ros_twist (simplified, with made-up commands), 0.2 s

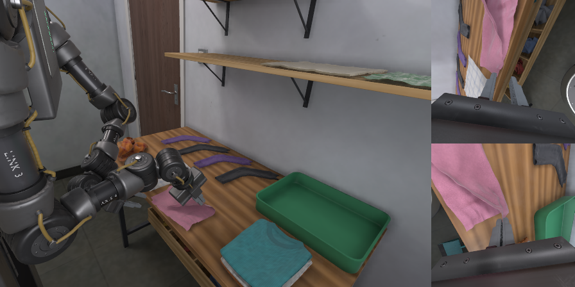R 468 -109 89, 52 11 -85, 83 18 53, 2. L 299 50 34, 76 17 -63, -60 -19 -78, 29. Base. Camera 183 -663 585, 47 78 -41, 87 -49 5

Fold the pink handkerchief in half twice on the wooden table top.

right_twist: {linear: {x: 0.000, y: 0.000, z: 0.000}, angular: {x: 0.00, y: 0.00, z: 0.00}}
right_gripper: {position: 0.000}
left_twist: {linear: {x: -0.005, y: -0.011, z: -0.019}, angular: {x: 0.18, y: -0.03, z: -0.17}}
left_gripper: {position: 0.029}
cmd_vel: {linear: {x: 0.000, y: 0.000}, angular: {z: 0.00}}
